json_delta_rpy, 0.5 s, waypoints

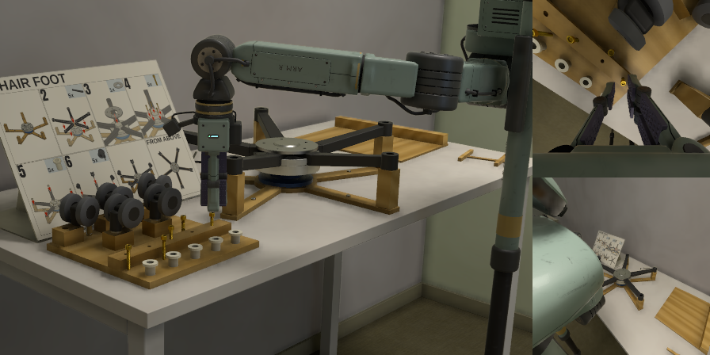R 448 578 80, 0 -1 -100, 69 -73 1, 20. Base. Camera -555 1611 513, 63 -73 -26, -75 -66 3

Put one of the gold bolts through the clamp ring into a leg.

{"arm": {"position": {"x": 3.4, "y": -0.2, "z": -16.9}, "rotation": {"roll": 0.7, "pitch": 0.2, "yaw": 0.0}}, "base": {"forward": -0.1, "left": 0.0, "turn_left": 0.0}}
